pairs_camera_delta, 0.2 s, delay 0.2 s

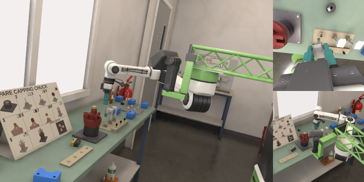R -192 69 1456, -17 96 20, 0 -21 98, 30. Base. Camera 564, 17 -96 -20

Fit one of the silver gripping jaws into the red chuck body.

position x=-4 y=-43 z=-60 rotation rx=+5.8 ry=-32.8 rz=-6.8 grip=-30 | base forward=+0 left=+0 turn_left=+0.0
